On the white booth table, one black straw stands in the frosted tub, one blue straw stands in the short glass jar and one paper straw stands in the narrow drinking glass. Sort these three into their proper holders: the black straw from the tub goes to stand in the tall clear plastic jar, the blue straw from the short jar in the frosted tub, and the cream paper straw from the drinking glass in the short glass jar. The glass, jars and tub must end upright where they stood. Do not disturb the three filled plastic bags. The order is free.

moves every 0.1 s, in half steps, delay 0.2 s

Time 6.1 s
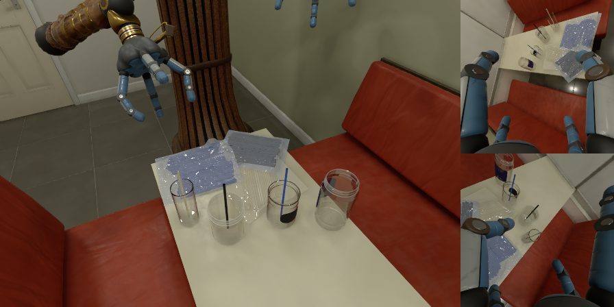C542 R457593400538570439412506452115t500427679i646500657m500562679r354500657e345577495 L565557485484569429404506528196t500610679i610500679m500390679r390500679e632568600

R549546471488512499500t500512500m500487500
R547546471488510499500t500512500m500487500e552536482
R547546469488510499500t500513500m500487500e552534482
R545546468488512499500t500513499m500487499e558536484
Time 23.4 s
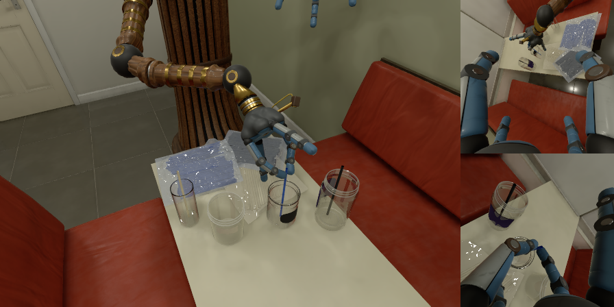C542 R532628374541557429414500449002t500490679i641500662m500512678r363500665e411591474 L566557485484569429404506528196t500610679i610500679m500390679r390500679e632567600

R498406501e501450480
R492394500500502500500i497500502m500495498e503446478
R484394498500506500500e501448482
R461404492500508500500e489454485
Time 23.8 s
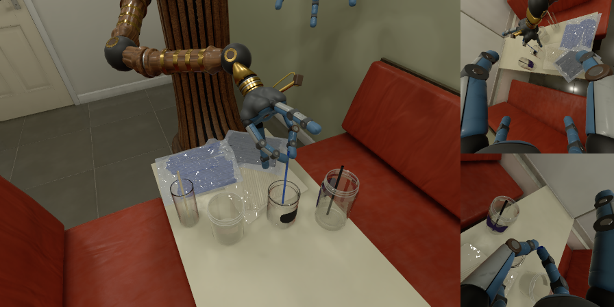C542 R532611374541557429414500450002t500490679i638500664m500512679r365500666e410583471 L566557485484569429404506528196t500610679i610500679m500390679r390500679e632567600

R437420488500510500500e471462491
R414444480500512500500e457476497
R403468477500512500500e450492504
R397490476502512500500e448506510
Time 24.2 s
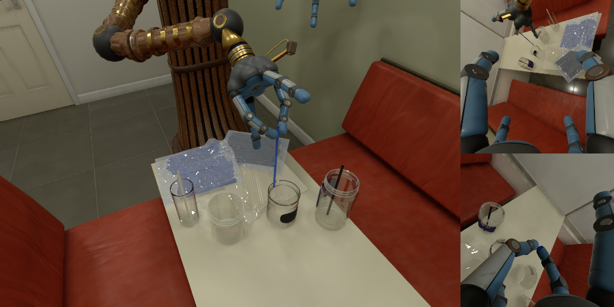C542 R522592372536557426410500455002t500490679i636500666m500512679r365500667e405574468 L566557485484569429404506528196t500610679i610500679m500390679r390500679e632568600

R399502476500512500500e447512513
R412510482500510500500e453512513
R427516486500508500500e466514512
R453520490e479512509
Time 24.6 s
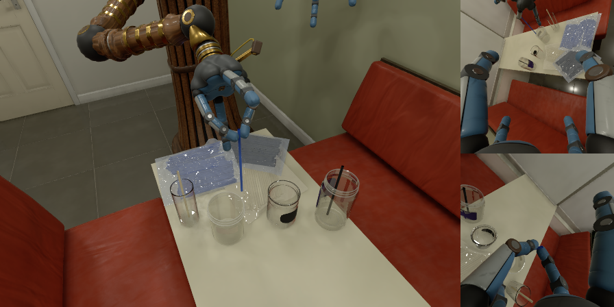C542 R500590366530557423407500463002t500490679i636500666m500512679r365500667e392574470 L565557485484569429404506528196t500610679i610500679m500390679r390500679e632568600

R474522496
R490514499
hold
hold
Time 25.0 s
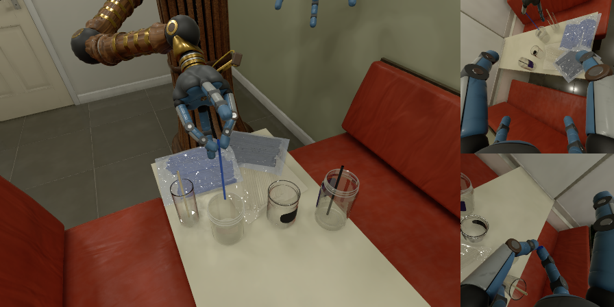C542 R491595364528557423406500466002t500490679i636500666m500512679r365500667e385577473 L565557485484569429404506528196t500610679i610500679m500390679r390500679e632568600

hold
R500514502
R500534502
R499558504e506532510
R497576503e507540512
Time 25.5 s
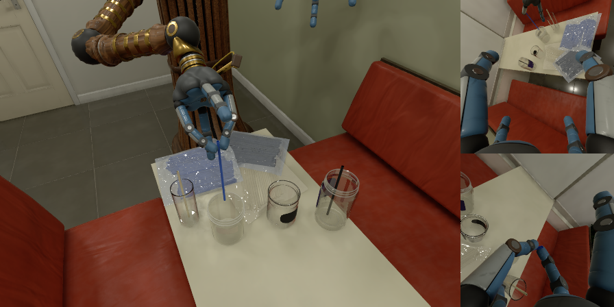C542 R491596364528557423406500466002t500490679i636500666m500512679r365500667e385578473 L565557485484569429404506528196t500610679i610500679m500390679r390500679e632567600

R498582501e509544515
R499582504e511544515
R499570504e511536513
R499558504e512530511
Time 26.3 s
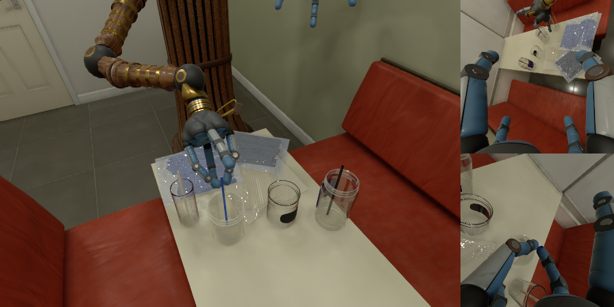C542 R491625364528557423406500466002t500490679i636500666m500512679r365500667e387593479 L565557485484569429404506528196t500610679i610500679m500390679r390500679e632567600

hold
R500500502
hold
hold
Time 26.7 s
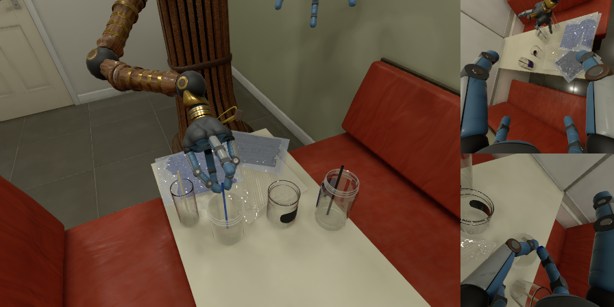C542 R491629364528557423406500466002t500490679i636500666m500512679r365500667e387595480 L565557485484569429404506528196t500610679i610500679m500390679r390500679e632567600

R498500501t500501500m499498499r497500498
Rt500499500m500499500r499500500
Rm500501500
Rt500499500m500502500
Rt500498500m500503500r502500501
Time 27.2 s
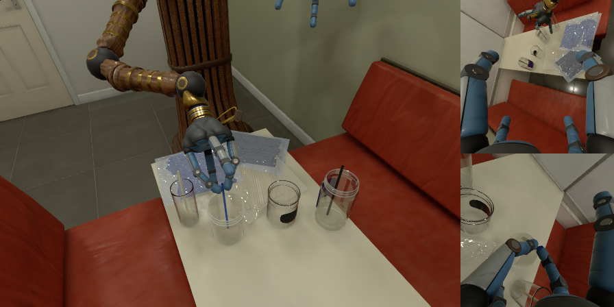C542 R491629364528557423406500466004t500489679i636500666m500512680r364500666e387595480 L565557485484569429404506528196t500610679i610500679m500390679r390500679e632567600

Rt500497500m500503500r503500503
Rt500491500i504500497m500508500r496500498
Rt500488500i507500495m500511500r491500493
Ri508500494r490500492
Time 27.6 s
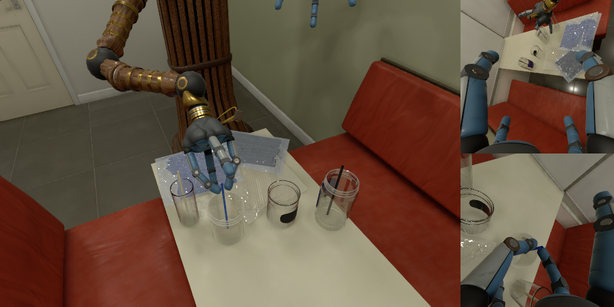C542 R491629364528557423406500466009t500486679i636500666m500515679r366500668e387595480 L565557485484569429404506528196t500610679i610500679m500390679r390500679e632567600

R498488508i506500495m500506500r495500495
R494470517i503500497r495500496
R480452530500502500500i502500498r496500496e477488500
R462440546502506500500e462486505
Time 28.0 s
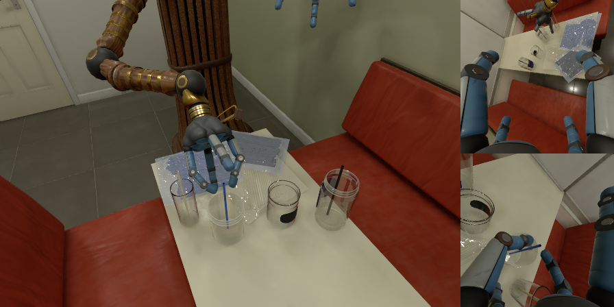C542 R491628365528557423406500466030t500475679i644500659m500525679r358500661e387595480 L565557485484569429404506528196t500610679i610500679m500390679r390500679e632567600

R441450555502508500500i501500499e449496516
R423470559502508500500e439510530
R413490558502510500500e436520540
R412500556504510501500e439522544
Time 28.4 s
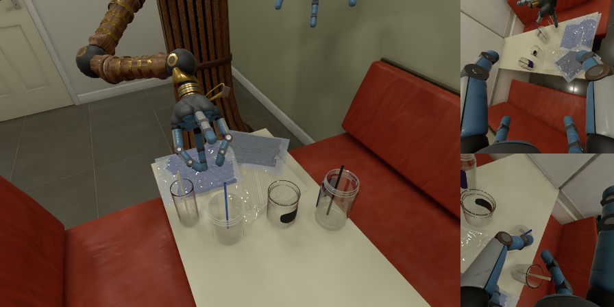C542 R481617375525558422405500470030t500475679i645500658m500525679r354500658e378594483 L565557485484569429404506528196t500610679i610500679m500390679r390500679e632568600

R421514544504508501500e452524543
R435528529502508500500e463524540
R457536514502506500500
R481534501
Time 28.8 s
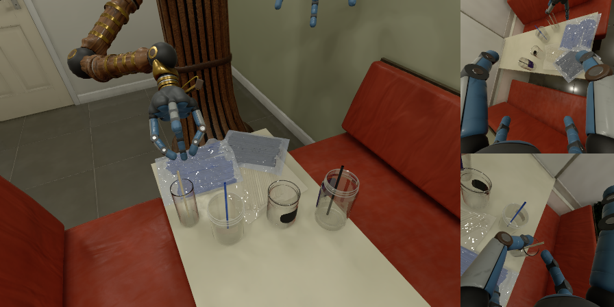C542 R463619385520559422403500476030t500475679i646500658m500525679r354500657e364599493 L565557485484569429404506528196t500610679i610500679m500390679r390500679e632568600

R495522497
R498508500
L499498504
hold
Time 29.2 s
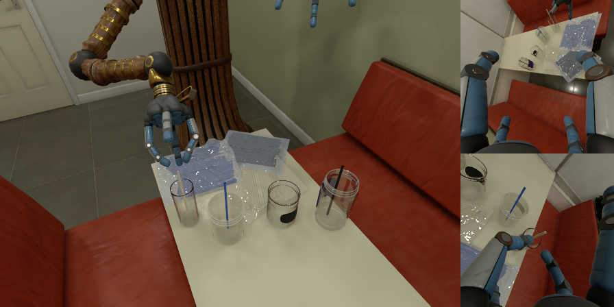C542 R460625386518559422403500477030t500475679i646500658m500525679r354500657e361603497 L565557485484569429404506528196t500610679i610500679m500390679r390500679e632568600

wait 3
R500498502
R500498498
R504502484
R506506468e516488479
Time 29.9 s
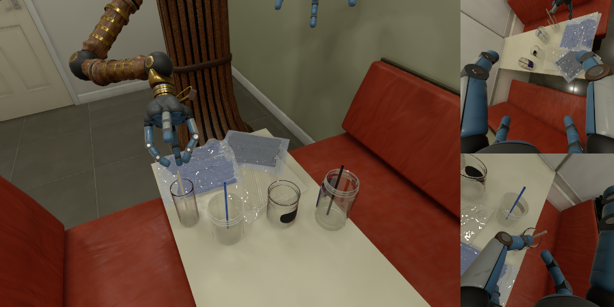C542 R459625386518560422403500478030t500475679i646500658m500525679r354500657e361603497 L565557485484569429404506528196t500610679i610500679m500390679r390500679e632568600

R508508461e521484474
R510506461e522488477
R508502469e519490482
R505502481
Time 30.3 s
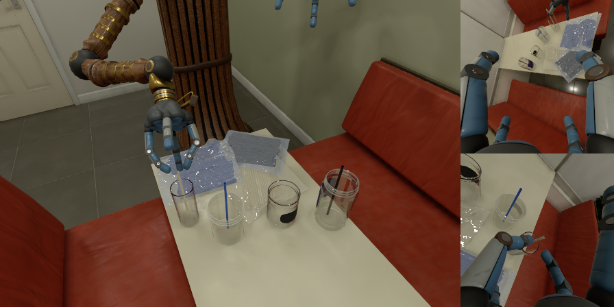C542 R461626379518560422403500478030t500475679i646500658m500525679r354500657e364601494 L565557485484569429404506528196t500610679i610500679m500390679r390500679e632568600

hold
R500498500
hold
hold
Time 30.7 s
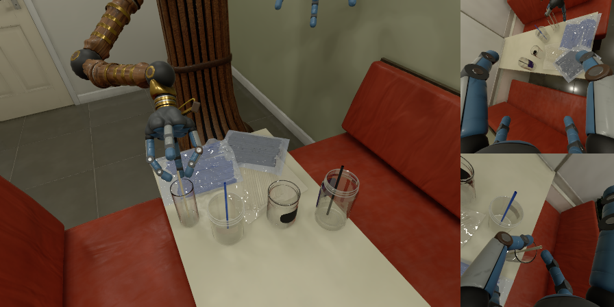C542 R462627374518560422403500478030t500475679i646500658m500525679r354500657e366600492 L565557485484569429404506528196t500610679i610500679m500390679r390500679e632568600

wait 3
R497500503t500504500m500496500
Rt500506500m500495500
Rm500494500
Rt500506500m500494500
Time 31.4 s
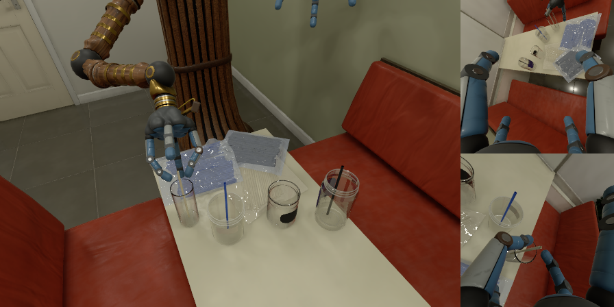C542 R462627374518560422403500478029t500476679i646500658m500525679r354500657e366600492 L565557485484569429404506528196t500610679i610500679m500390679r390500679e632568600

Rt500506500m500494500
Rt500506499m500494499
Rt500506499m500494499
Rt500506500m500494500
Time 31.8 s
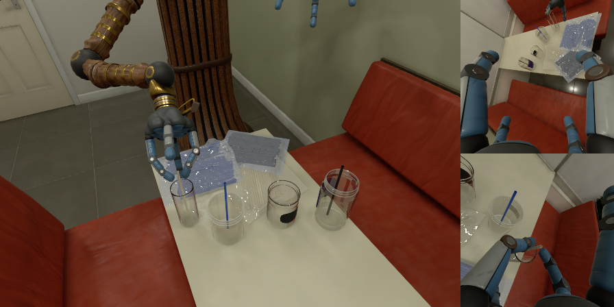C542 R462627374518559422403500478015t500484679i646500658m500518680r354500657e366600492 L565557485484569429404506528196t500610679i610500679m500390679r390500679e632568600

Rm500495500
Rm500497500
Rt500502498i498500502m500495497r502500502
Ri495500505r505500505
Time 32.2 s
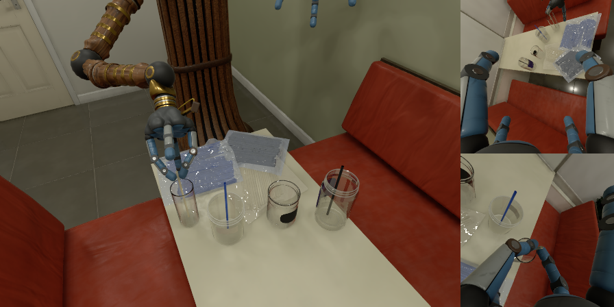C542 R462627374518559422403500478003t500490680i646500658m500513680r354500657e366600492 L565557485484569429404506528196t500610679i610500679m500390679r390500679e632568600

R500496502t500504498i494500505m500493497r506500505
R500478502i494500505r506500505
R499454504i498500502m500494498r503500502e499478487
R499426504i496500502m500494497r504500503e495460478
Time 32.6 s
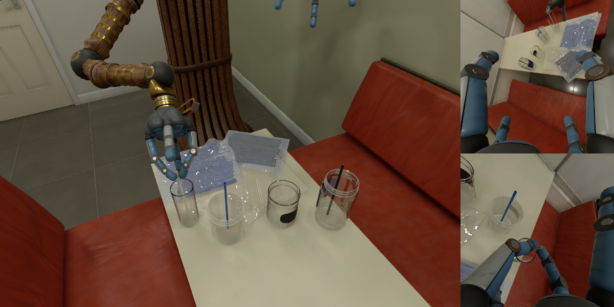C542 R462627374518560422403500478002t500490679i642500661m500512679r358500661e366600492 L565557485484569429404506528196t500610679i610500679m500390679r390500679e632568600

R500406502e497450472
R501396502i498500501e500444469
R502394500i500500501e502442469
R512394501500498500500e508440467
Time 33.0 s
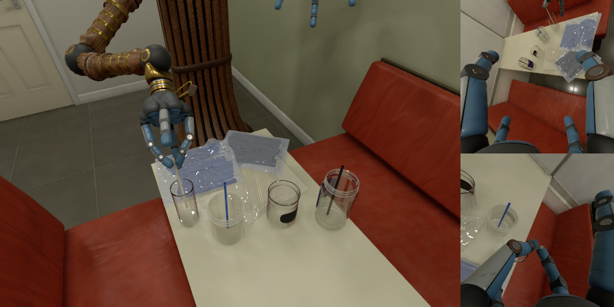C542 R462613375518559422403500477002t500490680i636500665m500512680r363500665e365593488 L565557485484569429404506528196t500610679i610500679m500390679r390500679e632568600

R526398503500496500500e517438465
R547410504500492500500i502500498m499494497e530442462
R565424502500490500500e543448461
R586444503500490500500e557458461
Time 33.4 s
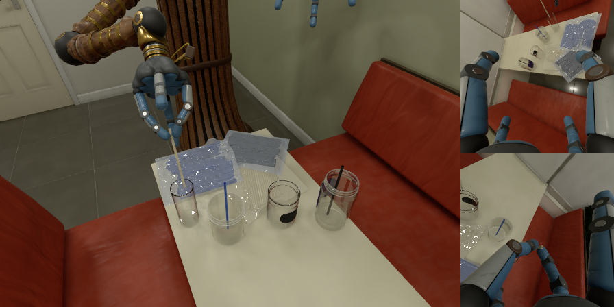C542 R465590375520559422403500476002t500490680i637500665m500512680r364500665e366580482 L565557485484569429404506528196t500610679i610500679m500390679r390500679e632568600

R598464504498488500500e567472465
R602482505498488500500e569484470
R602492505498488500500e571484473
R602498503498488500500
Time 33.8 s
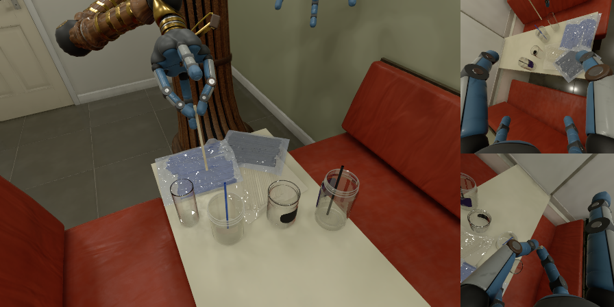C542 R483578375526560424405500468002t500490680i635500667m500512680r364500665e377570474 L565557485484569429404506528196t500610679i610500679m500390679r390500679e632567600

R602502503500488500500
R602510505500488500500e579496483
R600520505498488500500e569498489
R592536505498488500500e566510494
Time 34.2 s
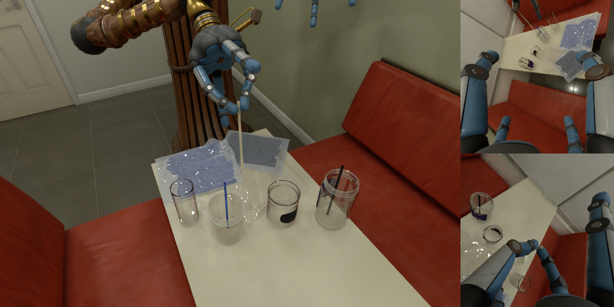C542 R506578375532560427408500460002t500490680i635500667m500512680r364500665e393567469 L565557485484569429404506528196t500610679i610500679m500390679r390500679e632567600

R580550504499488498500e558520498
R555560504499490498500
R531562502498494500500
R512552501
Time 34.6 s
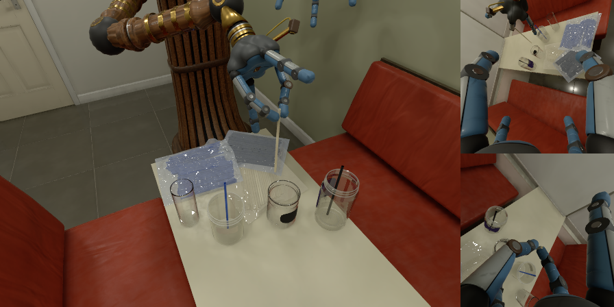C542 R527585376538560430412500452002t500490680i635500667m500512680r364500665e407568467 L566557485484569429404506528196t500610679i610500679m500390679r390500679e632567600

R501536502e505520505
R497518503500498498500
hold
hold
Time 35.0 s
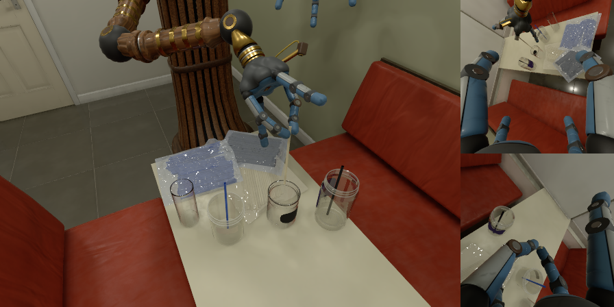C542 R532597376540559430413499450002t500490680i635500667m500512680r364500665e410574468 L566557485484569429404506528196t500610679i610500679m500390679r390500679e632567600

hold
hold
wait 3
R496520501
R496544501
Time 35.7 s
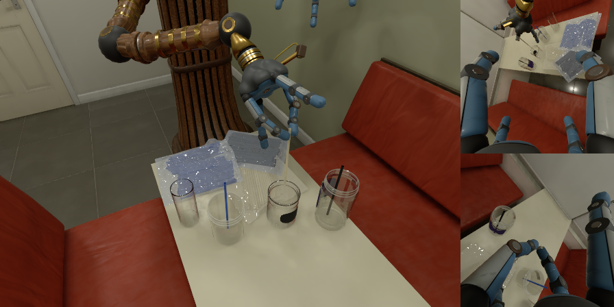C542 R532597376541559431414500449002t500490680i635500667m500512680r364500665e409575468 L566557485484569429404506528196t500610679i610500679m500390679r390500679e632568600

R496572499e507538512
R498588500e509542515
R496590501e509544515
R496578501500502500500e511540515
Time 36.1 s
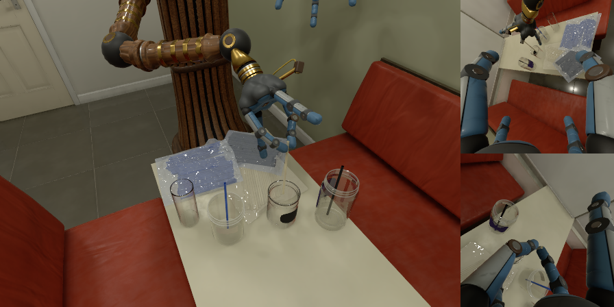C542 R531609376541560431414500449002t500490680i635500667m500512680r364500665e409580470 L566557485484569429404506528196t500610679i610500679m500390679r390500679e632567600

R496558501e512530511
R499544504e510522509
R498528501e509514506
R498518501e507508504
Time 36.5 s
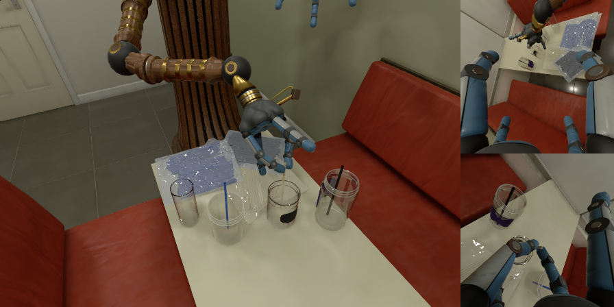C542 R531625376540560431413500450002t500490680i635500667m500512680r364500665e410588473 L566557485484569429404506528196t500610679i610500679m500390679r390500679e632567600

R498508501
hold
hold
hold
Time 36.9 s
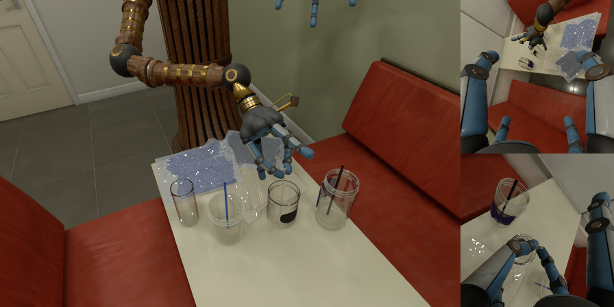C542 R531629376540560430413500450002t500490680i635500667m500512680r364500665e410590474 L566557485484569429404506528196t500610679i610500679m500390679r390500679e632568600

hold
hold
R500498502
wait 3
Rt500502499i503500498m500497498
R498500501t500499500i501500500m500499500
Rm500501500
Rt500498500m500502500
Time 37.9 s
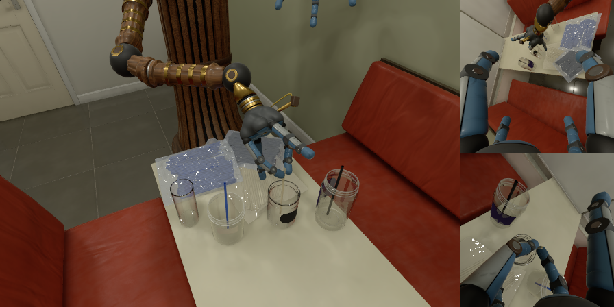C542 R531629376540560430413500450002t500490680i635500667m500512680r364500665e411590474 L566557485484569429404506528196t500610679i610500679m500390679r390500679e632568600

Rt500498500i498500501m500503500
Rt500497500i497500503m500503500
Rt500492499i504500497m500507499r496500497
Rt500488499i509500493m500511499r493500495
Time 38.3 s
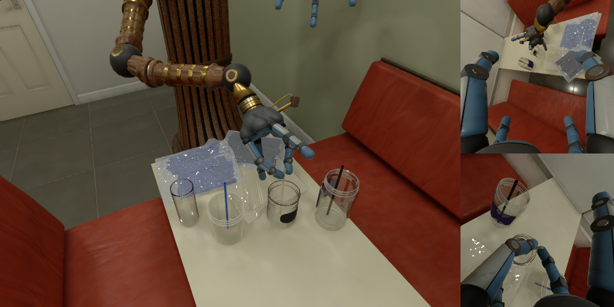C542 R531629376540560430413500450006t500488680i635500667m500514680r364500665e411591474 L566557485484569429404506528196t500610679i610500679m500390679r390500679e632568600

Rt500484500i511500492m500515499r492500494
Rt500483500i508500493m500518500r494500495
R497492505t500483500i505500496m500519500r497500497
R493476513t500485500m500517500
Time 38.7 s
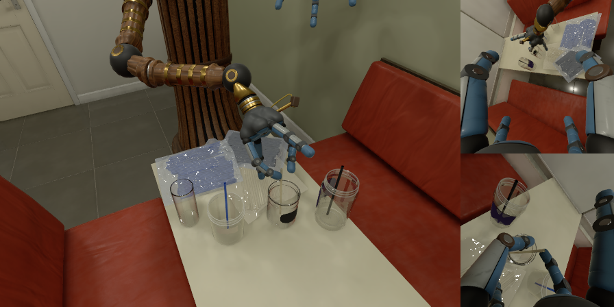C542 R531629376540560430413500450027t500476679i641500662m500523679r357500661e411591474 L566557485484569429404506528196t500610679i610500679m500390679r390500679e632568600

R486458523t500490500i505500496m500511500r497500497
R477440535i503500497e472484495
R471430548e462480495
R465428557e457484499
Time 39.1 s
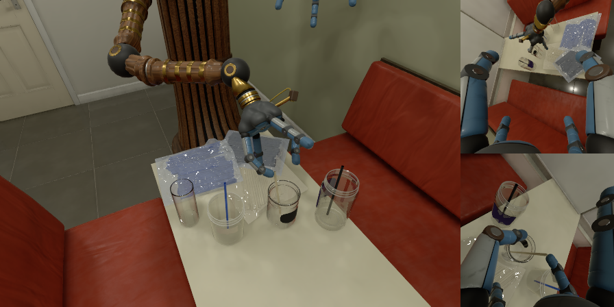C542 R530625378540559430413500450066t500457679i644500659m500543679r358500661e408590474 L566557485484569429404506528196t500610679i610500679m500390679r390500679e632568600

R461432562e456488501
R461436564e458488502
R464442561e465488501
R470450554e471488501
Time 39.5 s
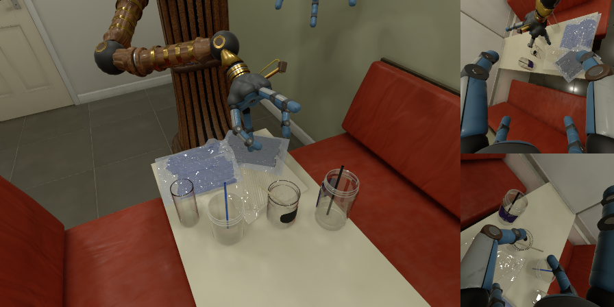C542 R523610390540559430413500450070t500456679i646500657m500545679r356500660e398587474 L566557485484569429404506528196t500610679i610500679m500390679r390500679e632568600

R475460543e479490501
R481472532e485492500
R489482520
R495492511
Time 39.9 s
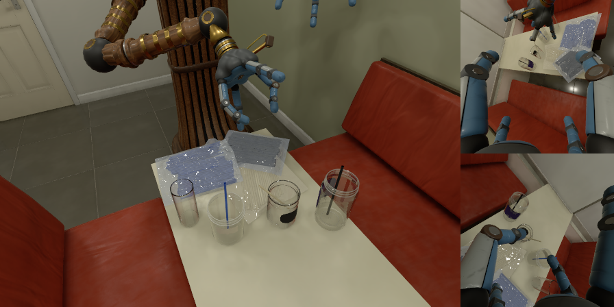C542 R517600400541559430413500450070t500456679i646500657m500545679r356500660e390585475 L565557485484569429404506528196t500610679i610500679m500390679r390500679e632568600

hold
hold
hold
hold
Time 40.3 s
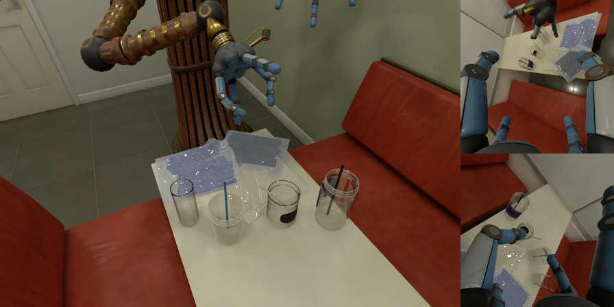C542 R515597404540560430413500450070t500456679i646500657m500545679r356500660e389584475 L566557485484569429404506528196t500610679i610500679m500390679r390500679e632568600

hold
hold
hold
hold
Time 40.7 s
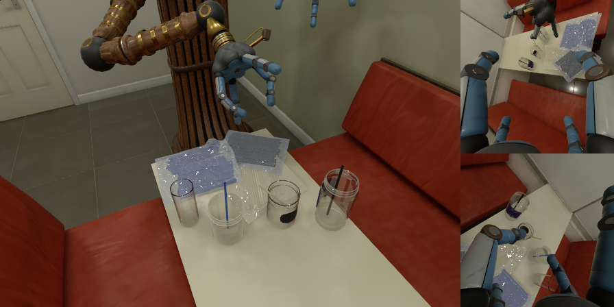C542 R515597404540560430413500450070t500456679i646500657m500545679r356500660e389584475 L565557485484569429404506528196t500610679i610500679m500390679r390500679e632568600

hold
hold
hold
hold
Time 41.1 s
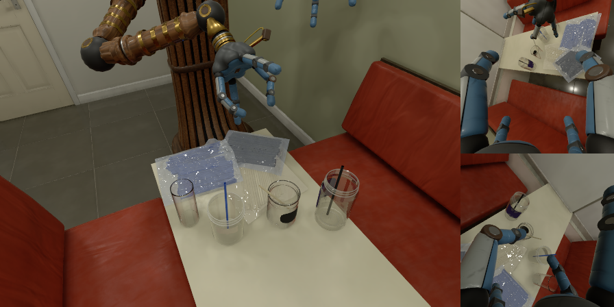C542 R515597404540560430413500450070t500456679i646500657m500545679r356500660e389584475 L565557485484569429404506528196t500610679i610500679m500390679r390500679e632568600

done
